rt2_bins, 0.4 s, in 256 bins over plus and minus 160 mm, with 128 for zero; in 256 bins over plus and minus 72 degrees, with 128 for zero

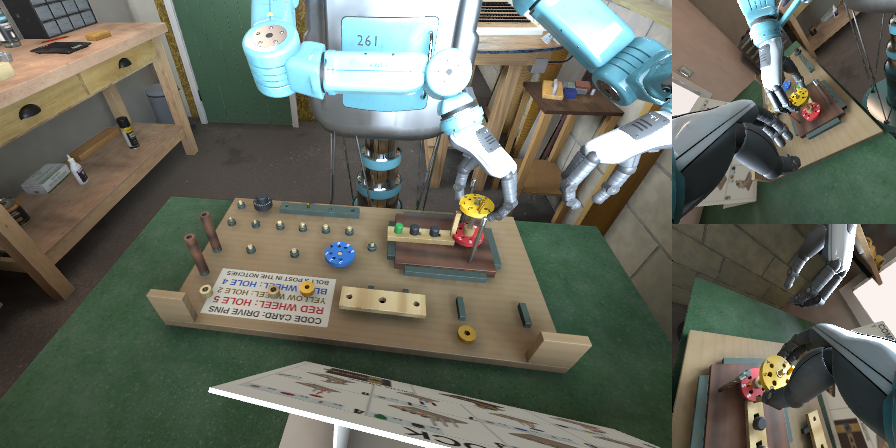R 428 179 932, 2 -2 -100, 65 76 0, 53, tips 15 11 125, 24 79 126, 6 79 126. L 460 322 981, 0 0 -100, -20 98 0, 26, tips 15 -26 124, 24 -68 126, 6 -68 125. Base. Camera 925 5 1306, -74 -12 -66, -14 99 -3

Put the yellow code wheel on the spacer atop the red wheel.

0 128 128 105 129 129 128 154 128 124 128 128 128 128 128 129 128 128 128 128 128 128 128 183 128 128 128 128 128 128 128 128 128 128 128 128
